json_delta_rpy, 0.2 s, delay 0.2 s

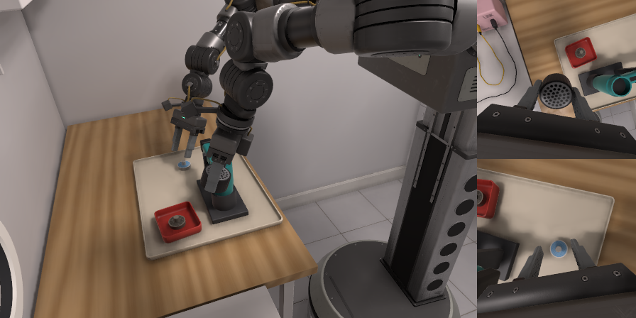R 677 -228 868, 39 25 -89, 55 -84 0, 55. L 623 161 1024, 33 -6 -94, -41 -91 -9, 57. Base. Camera 690 741 1443, -16 -82 -55, -97 23 -6

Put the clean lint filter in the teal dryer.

{"right": {"position": {"x": -0.6, "y": -0.6, "z": -7.4}, "grip": 0.29}, "left": {"grip": 0.43}}
